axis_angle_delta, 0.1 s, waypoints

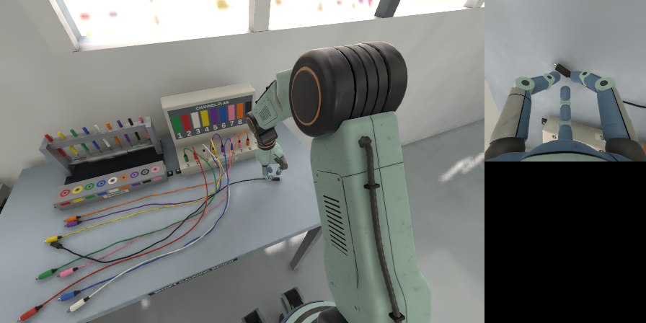R 444 -136 46, -11 -22 -97, 43 87 -25, 20, tips 0 -18 147, 16 9 147, -16 9 147. Base. Camera 47 177 631, 62 -29 -73, -42 -91 0

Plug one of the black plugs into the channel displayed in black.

position: -0.2 -0.7 -2.4; rotation: 0.88 -0.44 0.17 1.8; gripper: 2.1; thumb: 0.0 0.0 0.0; index: 0.0 0.0 0.0; middle: -0.1 0.0 0.0
base: 0.0 0.0 0.0
